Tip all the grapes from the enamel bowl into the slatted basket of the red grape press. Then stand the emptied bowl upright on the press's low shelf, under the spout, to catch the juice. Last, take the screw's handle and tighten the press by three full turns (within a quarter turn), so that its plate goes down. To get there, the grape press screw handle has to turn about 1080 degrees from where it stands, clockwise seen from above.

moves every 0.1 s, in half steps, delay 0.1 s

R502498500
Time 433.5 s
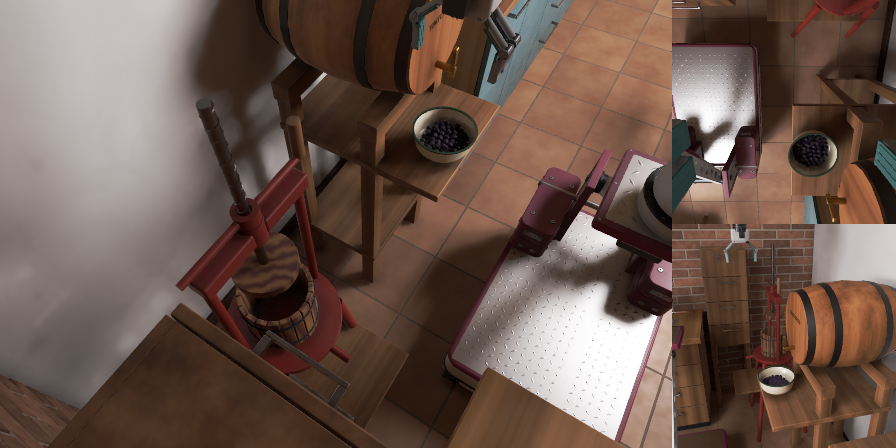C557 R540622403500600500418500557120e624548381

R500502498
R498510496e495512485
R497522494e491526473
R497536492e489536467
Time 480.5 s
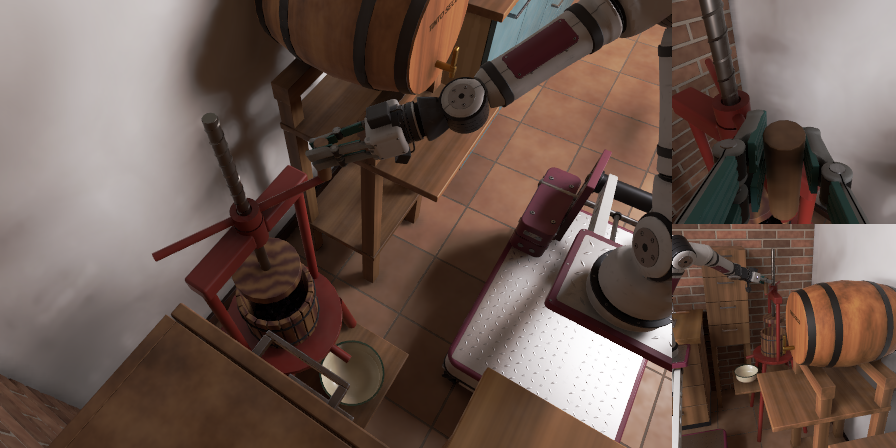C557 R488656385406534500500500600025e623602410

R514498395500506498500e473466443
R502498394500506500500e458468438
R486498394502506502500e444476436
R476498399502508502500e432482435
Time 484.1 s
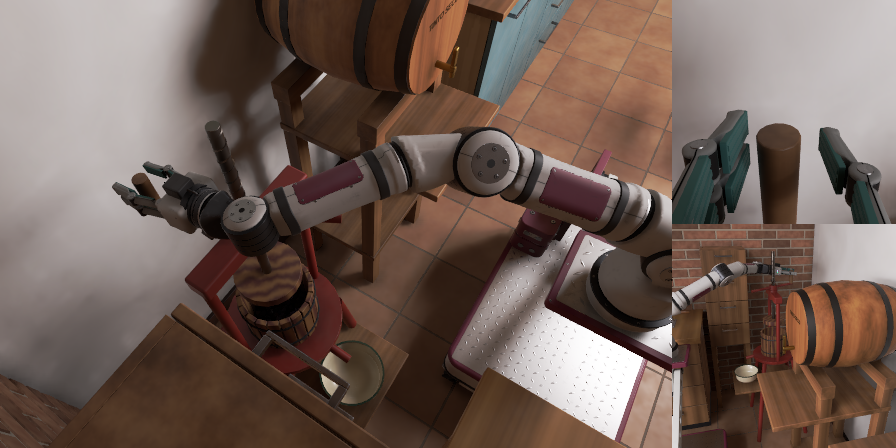C557 R410656376416517551551500586051e547641369

R562480464e530446519
R577478451e539434516
R584478440498498498500e543432510
R585476434496496496500e546436504
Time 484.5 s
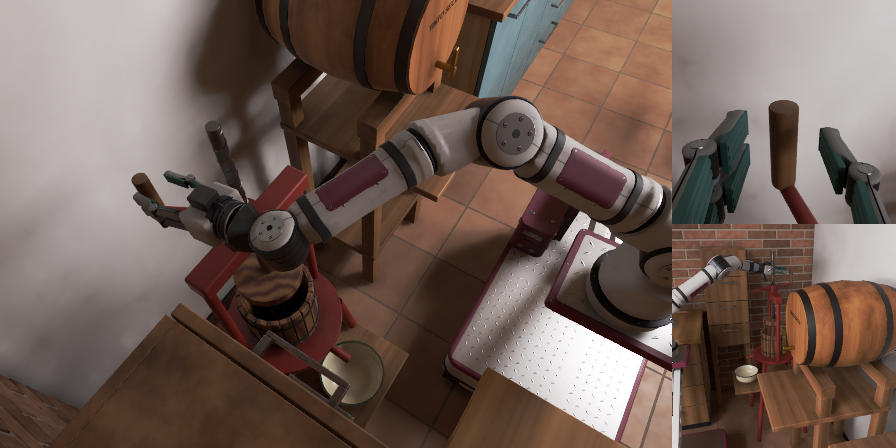C557 R426652365415517551551500586051e555627373

R583476434497492494500e548438505
R584476438497488492500e555436509
R586476462497482492500e568434527
R591480495497476494500e590430547
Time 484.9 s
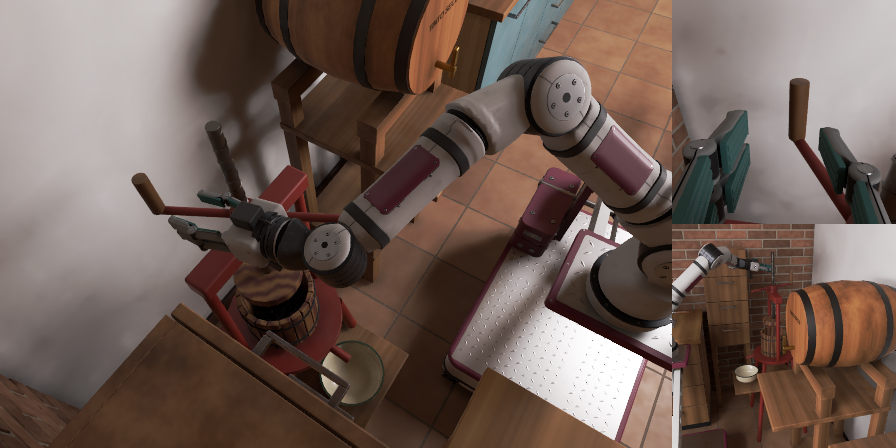C557 R443648353412522542543499590051e567613376

R591482533498470498500e611432561
R583486556498468500500
R567490573498466500500e618450547
R548494583500464498500
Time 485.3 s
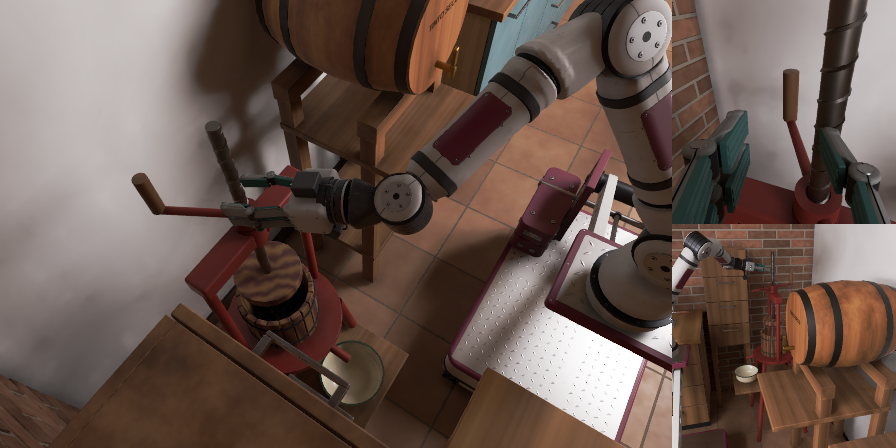C557 R461645363405523520520500598051e592600388

R522500588500462498500
R489500593498462498500
R463500595498466496500
R444502585500468498500
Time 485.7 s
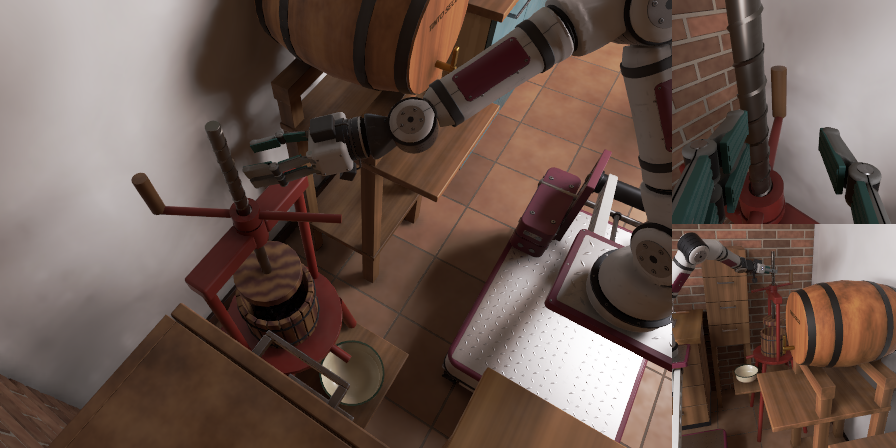C557 R458646384404526491491500600051e601606406

R428506559500470502500
R411514530498474504500
R406516493497478506500
R407518469497486508500
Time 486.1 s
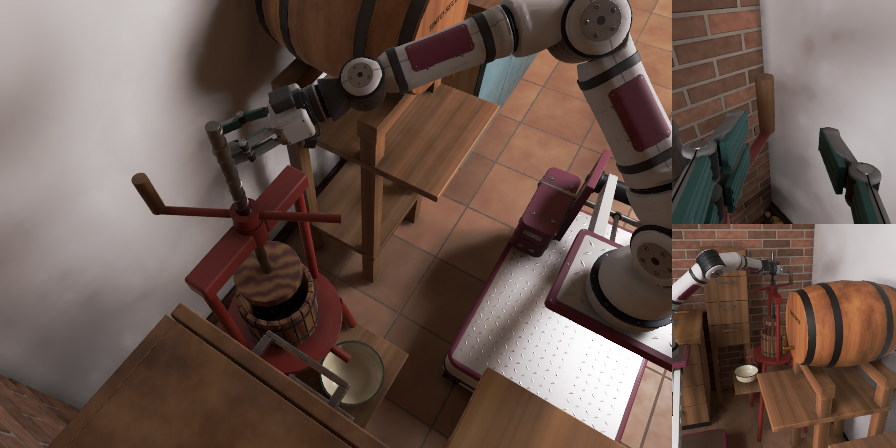C557 R438650388407523473472501596051e585623413

R410516457499492508500
R414514454499494506500
R423512461498496504500
R431510469500498502500
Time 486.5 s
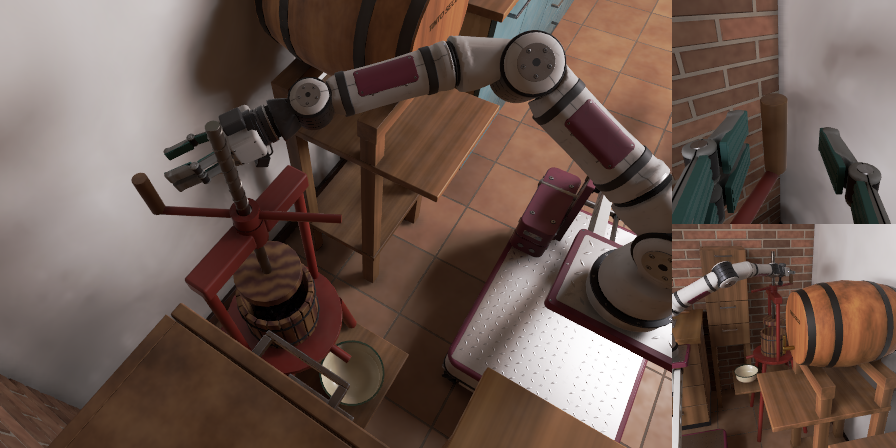C557 R422654380407520468468500595051e566635405

R438508476500500500500
R446506479500500498500
R463502486
R487498493
